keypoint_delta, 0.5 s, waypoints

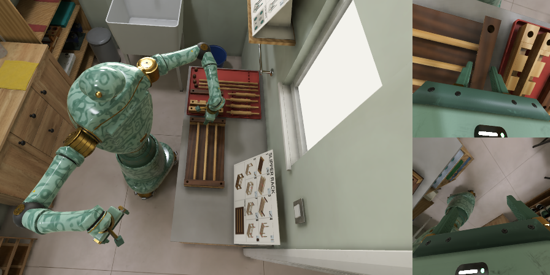R -320 987 78, 0 100 0, -51 0 -86, 110. L 39 1241 709, -24 97 1, 5 0 100, 40. Base. Camera 1297, 3 90 43, 100 -3 0

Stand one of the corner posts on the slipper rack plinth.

R500499500 L500475500500500500500500500 B500500500
